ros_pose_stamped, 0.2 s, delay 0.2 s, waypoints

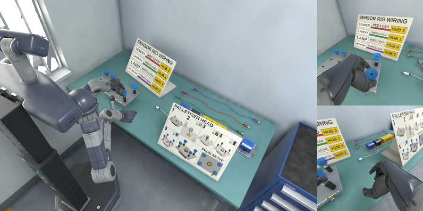R 380 -221 113, 56 33 -76, 48 -88 -3, 32, tips 15 14 124, 16 79 125, 6 43 74, -10 40 66, -21 39 60. L 485 -107 153, 26 -52 -81, -90 -44 0, 19, tips 16 -24 124, 15 -70 125, 6 -45 63, -10 -43 56, -22 -42 51. Base. Camera -296 -754 1176, 59 29 -76, 48 -88 4
right_pose: {position: {x: 0.3797, y: -0.2207, z: 0.1135}, orientation: {x: -0.911, y: -0.227, z: -0.329, w: 0.098}}
right_gripper: {position: 0.0319}
right_thumb: {thumb_x: 0.0148, thumb_y: 0.0144, thumb_z: 0.1244}
right_index: {index_x: 0.0155, index_y: 0.0791, index_z: 0.1253}
right_middle: {middle_x: 0.0062, middle_y: 0.0434, middle_z: 0.0744}
right_ring: {ring_x: -0.0097, ring_y: 0.0399, ring_z: 0.0662}
right_little: {little_x: -0.0211, little_y: 0.0389, little_z: 0.0597}
left_pose: {position: {x: 0.4846, y: -0.1068, z: 0.1525}, orientation: {x: 0.807, y: -0.504, z: 0.261, w: 0.160}}
left_gripper: {position: 0.0192}
left_thumb: {thumb_x: 0.0156, thumb_y: -0.0236, thumb_z: 0.1240}
left_index: {index_x: 0.0151, index_y: -0.0701, index_z: 0.1249}
left_middle: {middle_x: 0.0062, middle_y: -0.0454, middle_z: 0.0626}
left_ring: {ring_x: -0.0100, ring_y: -0.0429, ring_z: 0.0560}
left_little: {little_x: -0.0219, little_y: -0.0418, little_z: 0.0507}
base: {forward: 0.0000, left: 0.0000, turn_left: 0.000}

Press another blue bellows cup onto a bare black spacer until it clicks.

right_pose: {position: {x: 0.3798, y: -0.2201, z: 0.1136}, orientation: {x: -0.914, y: -0.221, z: -0.327, w: 0.099}}
right_gripper: {position: 0.0318}
right_thumb: {thumb_x: 0.0154, thumb_y: 0.0137, thumb_z: 0.1244}
right_index: {index_x: 0.0155, index_y: 0.0793, index_z: 0.1253}
right_middle: {middle_x: 0.0062, middle_y: 0.0432, middle_z: 0.0735}
right_ring: {ring_x: -0.0098, ring_y: 0.0399, ring_z: 0.0656}
right_little: {little_x: -0.0209, little_y: 0.0388, little_z: 0.0597}
left_pose: {position: {x: 0.4849, y: -0.1067, z: 0.1436}, orientation: {x: 0.808, y: -0.503, z: 0.260, w: 0.164}}
left_gripper: {position: 0.0042}
left_thumb: {thumb_x: 0.0194, thumb_y: -0.0619, thumb_z: 0.1089}
left_index: {index_x: 0.0215, index_y: -0.0318, index_z: 0.1080}
left_middle: {middle_x: 0.0063, middle_y: -0.0446, middle_z: 0.0631}
left_ring: {ring_x: -0.0101, ring_y: -0.0428, ring_z: 0.0559}
left_little: {little_x: -0.0209, little_y: -0.0401, little_z: 0.0520}
base: {forward: 0.0000, left: 0.0006, turn_left: 0.000}
